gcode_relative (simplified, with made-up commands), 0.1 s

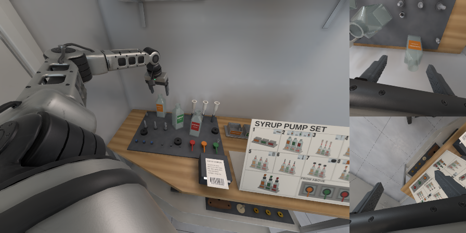R 370 -283 432, 0 0 -100, 0 100 0, 110. L 478 550 225, 24 12 -96, -46 89 0, 84. Base. Head 44 40. Camera 101 60 547, 55 54 -64, 70 -71 0

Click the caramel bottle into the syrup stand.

T2 G91 G1 X2.1 Y7.2 Z-3.4 A0.1 B-0.3 C0.4 S84.0
